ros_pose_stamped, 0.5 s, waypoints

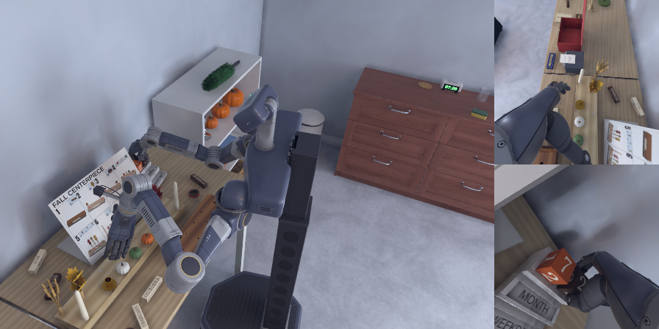R 668 -289 96, -3 -34 -94, 100 -3 -2, 41, tips 15 20 125, 23 75 126, 6 75 125, -10 43 56, -22 42 51. L 468 347 315, 54 -36 -76, 17 -84 51, 96, tips 15 36 106, 21 -130 107, 4 -131 108, -13 -131 105, -31 -125 83. Base. Camera -110 1147 1355, 13 -77 -63, -97 -22 6
right_pose: {position: {x: 0.6684, y: -0.2894, z: 0.0963}, orientation: {x: 0.705, y: 0.687, z: -0.134, w: 0.114}}
right_gripper: {position: 0.0409}
right_thumb: {thumb_x: 0.0147, thumb_y: 0.0195, thumb_z: 0.1246}
right_index: {index_x: 0.0232, index_y: 0.0755, index_z: 0.1256}
right_middle: {middle_x: 0.0060, middle_y: 0.0755, middle_z: 0.1249}
right_ring: {ring_x: -0.0100, ring_y: 0.0431, ring_z: 0.0558}
right_little: {little_x: -0.0218, little_y: 0.0420, little_z: 0.0511}
left_pose: {position: {x: 0.4681, y: 0.3472, z: 0.3147}, orientation: {x: 0.926, y: 0.154, z: 0.254, w: 0.235}}
left_gripper: {position: 0.0960}
left_thumb: {thumb_x: 0.0151, thumb_y: 0.0362, thumb_z: 0.1061}
left_index: {index_x: 0.0211, index_y: -0.1297, index_z: 0.1070}
left_middle: {middle_x: 0.0038, middle_y: -0.1305, middle_z: 0.1081}
left_ring: {ring_x: -0.0127, ring_y: -0.1310, ring_z: 0.1047}
left_little: {little_x: -0.0309, little_y: -0.1251, little_z: 0.0832}
base: {forward: 0.0000, left: 0.0000, turn_left: 0.000}

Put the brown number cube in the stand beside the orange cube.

right_pose: {position: {x: 0.6686, y: -0.2894, z: 0.0965}, orientation: {x: 0.706, y: 0.685, z: -0.136, w: 0.115}}
right_gripper: {position: 0.0459}
right_thumb: {thumb_x: 0.0147, thumb_y: 0.0164, thumb_z: 0.1243}
right_index: {index_x: 0.0235, index_y: 0.0788, index_z: 0.1253}
right_middle: {middle_x: 0.0061, middle_y: 0.0789, middle_z: 0.1249}
right_ring: {ring_x: -0.0101, ring_y: 0.0433, ring_z: 0.0555}
right_little: {little_x: -0.0212, little_y: 0.0411, little_z: 0.0517}
left_pose: {position: {x: 0.4684, y: 0.3471, z: 0.3143}, orientation: {x: 0.926, y: 0.154, z: 0.252, w: 0.234}}
left_thumb: {thumb_x: 0.0143, thumb_y: 0.0365, thumb_z: 0.1065}
left_index: {index_x: 0.0210, index_y: -0.1294, index_z: 0.1070}
left_middle: {middle_x: 0.0039, middle_y: -0.1299, middle_z: 0.1085}
left_ring: {ring_x: -0.0126, ring_y: -0.1308, ring_z: 0.1050}
left_little: {little_x: -0.0311, little_y: -0.1254, little_z: 0.0829}
base: {forward: 0.0001, left: 0.0000, turn_left: 0.000}
